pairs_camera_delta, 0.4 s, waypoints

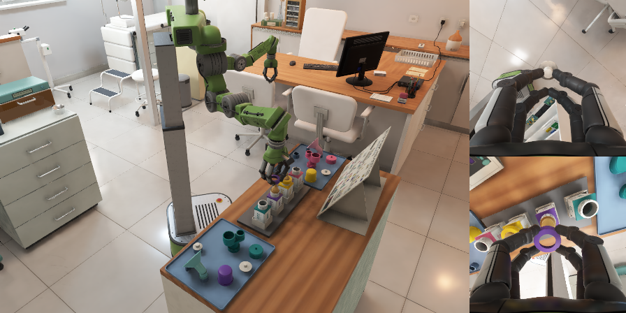R 152 84 1302, 1 84 55, -81 32 -48, 21, tips 19 -19 145, 18 19 146, -18 19 145, -18 -20 145. L 243 -531 2333, 1 84 55, 100 1 -3, 10, tips 18 13 146, 18 -13 146, -18 -4 146, -18 7 146. Base. Camera 952, -1 -84 -55

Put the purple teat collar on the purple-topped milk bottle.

R: position x=+6 y=+22 z=+3 rotation rx=-0.5 ry=+0.2 rz=-0.4 grip=-16 thumb thumb_x=-2 thumb_y=+22 thumb_z=-10 index index_x=+1 index_y=-33 index_z=-17 middle middle_x=+1 middle_y=-31 middle_z=-15 ring ring_x=+1 ring_y=+31 ring_z=-15 | L: position x=+0 y=+0 z=+0 grip=-10 thumb thumb_x=+0 thumb_y=-10 thumb_z=-4 index index_x=+2 index_y=+14 index_z=-6 middle middle_x=+0 middle_y=+15 middle_z=-7 ring ring_x=+0 ring_y=-13 ring_z=-6 | base forward=+0 left=+0 turn_left=+0.0
